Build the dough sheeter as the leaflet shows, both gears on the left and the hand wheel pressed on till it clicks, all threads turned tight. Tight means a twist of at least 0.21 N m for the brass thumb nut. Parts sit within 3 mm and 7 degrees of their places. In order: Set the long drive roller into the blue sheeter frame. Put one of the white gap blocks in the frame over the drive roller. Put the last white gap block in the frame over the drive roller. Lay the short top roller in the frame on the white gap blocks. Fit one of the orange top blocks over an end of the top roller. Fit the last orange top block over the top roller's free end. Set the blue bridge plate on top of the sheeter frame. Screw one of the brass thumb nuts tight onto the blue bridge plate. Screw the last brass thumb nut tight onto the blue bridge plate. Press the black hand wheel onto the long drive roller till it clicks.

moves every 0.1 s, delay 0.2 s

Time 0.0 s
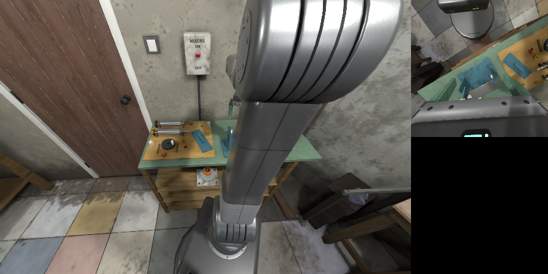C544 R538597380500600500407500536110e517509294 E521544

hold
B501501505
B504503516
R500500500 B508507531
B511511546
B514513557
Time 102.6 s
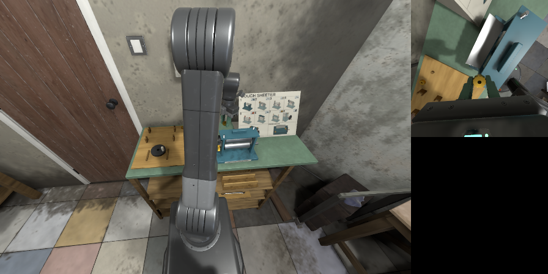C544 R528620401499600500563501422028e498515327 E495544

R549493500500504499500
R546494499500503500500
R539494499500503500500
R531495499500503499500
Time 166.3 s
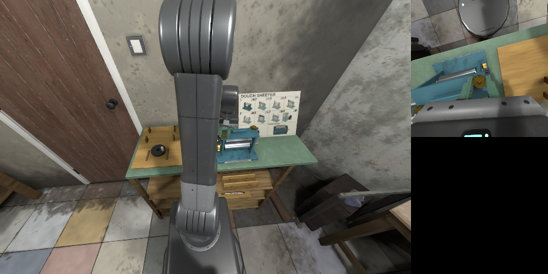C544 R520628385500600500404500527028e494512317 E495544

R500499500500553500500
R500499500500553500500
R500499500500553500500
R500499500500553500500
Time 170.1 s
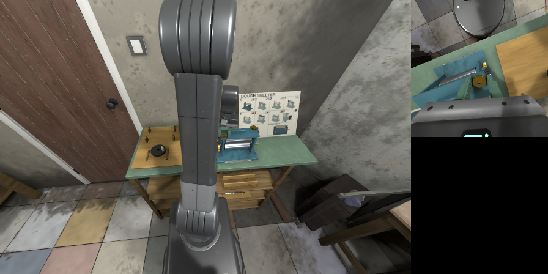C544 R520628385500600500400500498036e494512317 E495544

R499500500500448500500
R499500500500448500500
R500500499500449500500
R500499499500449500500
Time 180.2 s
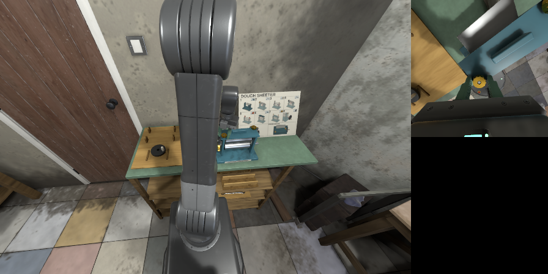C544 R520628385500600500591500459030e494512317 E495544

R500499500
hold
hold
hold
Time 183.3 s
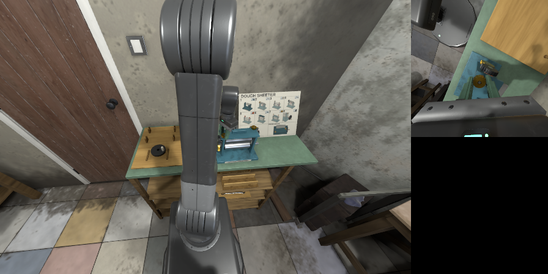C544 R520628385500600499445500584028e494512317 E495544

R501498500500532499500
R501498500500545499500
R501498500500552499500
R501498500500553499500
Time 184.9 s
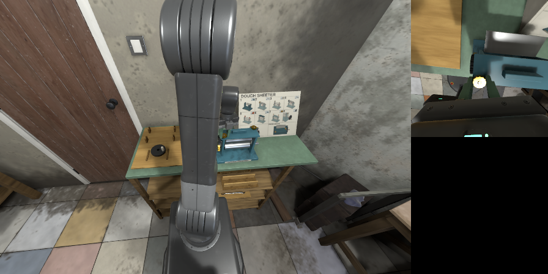C544 R520629385500600500598500520028e494512317 E495544

hold
hold
R499500499
hold
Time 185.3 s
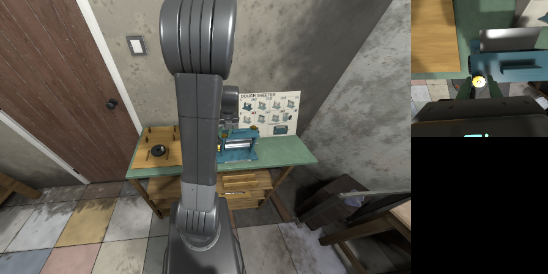C544 R521628385500600500599500515036e494512317 E495544

hold
hold
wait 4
R499500499500488500500
R499500499500475500500
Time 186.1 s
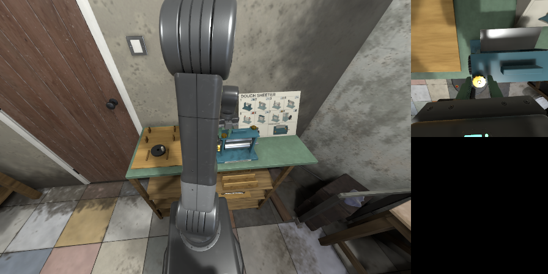C544 R520628385500600500599500515036e494512317 E495544

R500500500500463500500
R500499500500453500500
R500499499500449500500
R500500499500449500500
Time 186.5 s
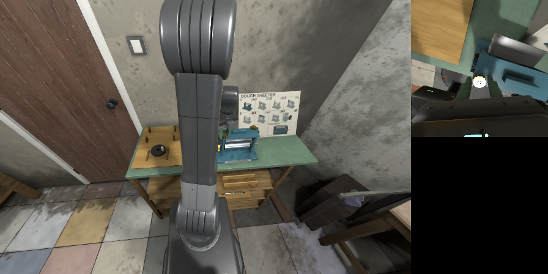C544 R520628385500600500577500564036e494512317 E495544

R500500499500449500500
R500499499500448500500
R499499499500448500500
R499500500500449500500
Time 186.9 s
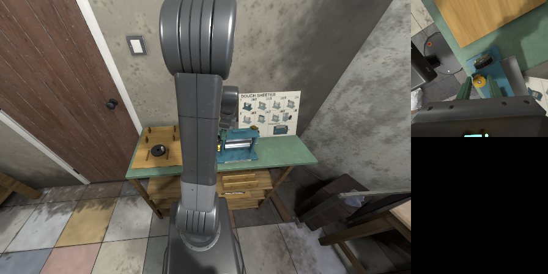C544 R520628385500600500509500600036e494512317 E495544

R500500500500449500500
R500500499500449500500
R500499499500449500500
R500499499500448500500
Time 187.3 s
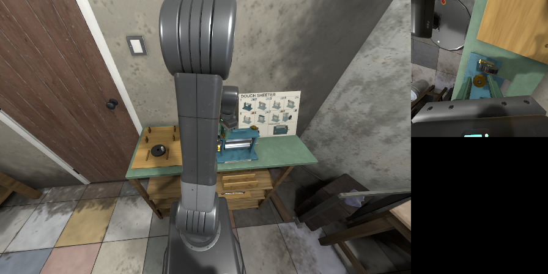C544 R520628385500600500436500577036e494512317 E495544

R500499500500448500500
R499500500500449500500
R499500499500449500500
R500500499500449500500
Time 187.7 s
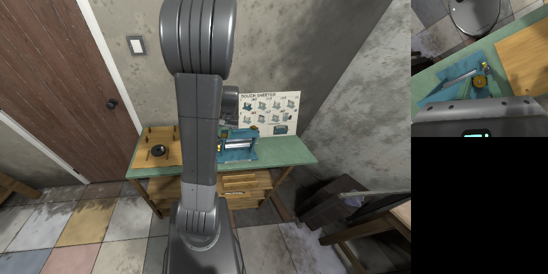C544 R520628385500600500400500509036e494512317 E495544

R500499499500449500500
R500499500500448500500
R500500500500448499500
R500500499500449499500
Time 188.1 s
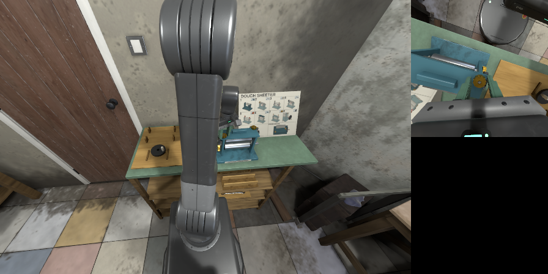C544 R520628385500600500423500436036e494512317 E495544

R499499499500449500500
R499499499500449500500
R500500499500449500500
R500500499500448500500
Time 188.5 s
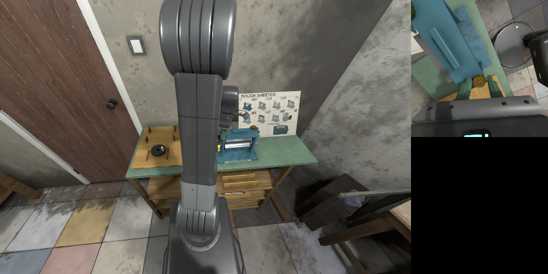C544 R520628385500600500501500400036e494512317 E495544

R500500500500448500500
R500499500500450500500
R500499500500459500500
R499500499500468500500
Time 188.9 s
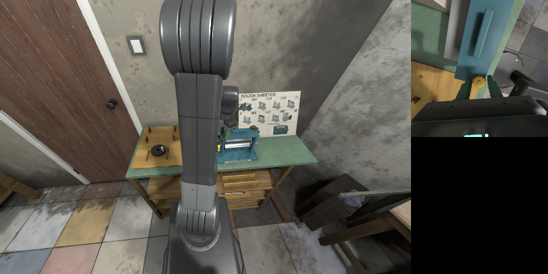C544 R520628385500600500564500423036e494512317 E495544

R499501499500476500500
R499501499500482500500
R500500500500490500500
hold
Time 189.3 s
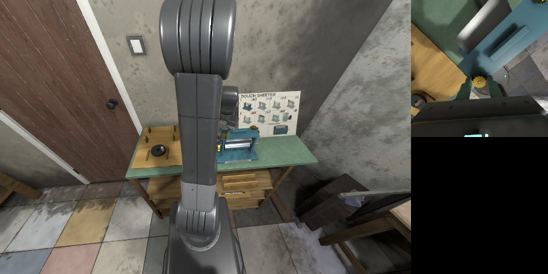C544 R520629385500600500588500453036e494512317 E495544

R500500499
R499500499500501500464
hold
hold
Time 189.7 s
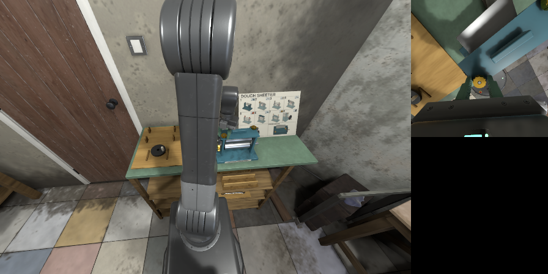C544 R520629385500600500590500455036e494512317 E495544

hold
hold
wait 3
R500499499500511500500
R500499499500525500500
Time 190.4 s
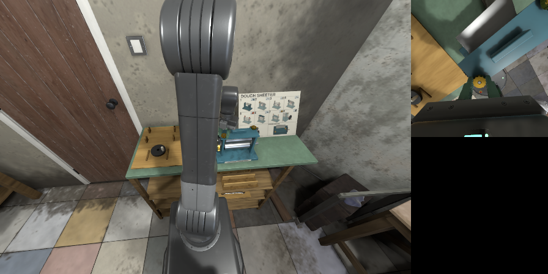C544 R520629385500600500589499455028e494512317 E495544

R500499499501537500500
R500499499501546500500
R500499499500550500500
R500499499500551500500
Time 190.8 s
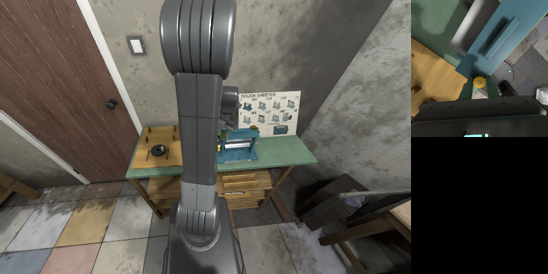C544 R520629385500600500562500422028e494512317 E495544

R500499499500551500500
R500499499500550500500
R500499499500550500500
R500499499500551500500
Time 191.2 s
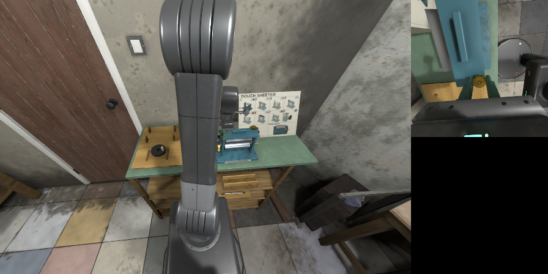C544 R520629385500600500490500401028e494512317 E495544

R500499499500551500500
R500499499500551500500
R500499499500551500500
R500499499500550500500
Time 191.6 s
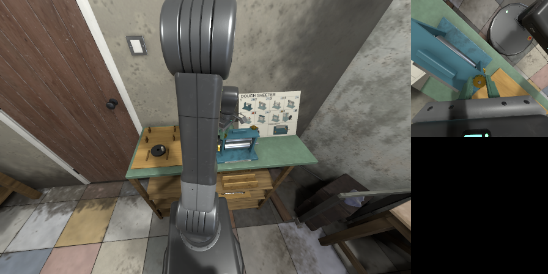C544 R520629385500600500423500436028e494512317 E495544

R500499499500550500500
R500499499500551500500
R500499499500551500500
R500499499500551500500
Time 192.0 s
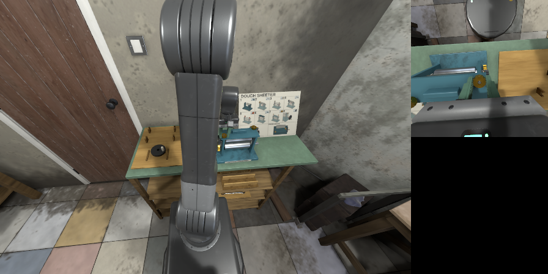C544 R520629385500600500400500507028e494512317 E495544

R500499499500550500500
R500499499500549500500
R500499499500546500500
R500499499500541500500
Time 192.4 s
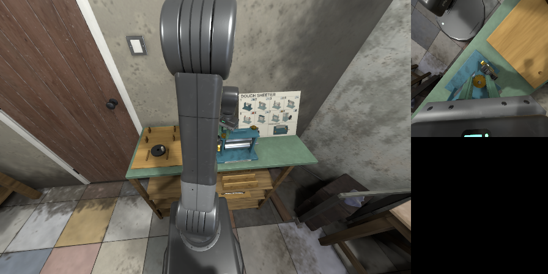C544 R520629385500600500433500575028e494512317 E495544

R500499499500535500500
R499499499500531500500
R499499499500531500500
R500499499500529500500
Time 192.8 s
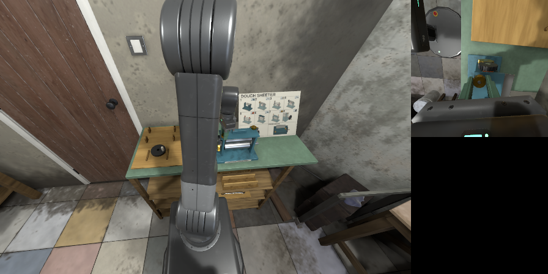C544 R520629385500600500484500599028e494512317 E495544

R500499499500518500500
R500499499500507500500
hold
hold
